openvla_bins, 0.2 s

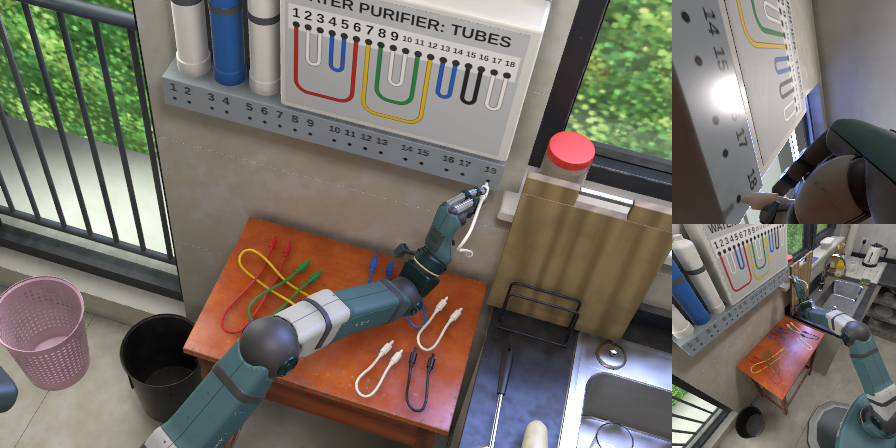R 272 -48 1632, 80 -52 30, -12 -62 -77, 1, tips 15 38 125, 16 62 125, 7 45 63. Base. Camera 1649, 4 -63 -78

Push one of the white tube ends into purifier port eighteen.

128 128 128 127 131 127 0 128 128 128 128 128 128 128 128 128 128 128 128
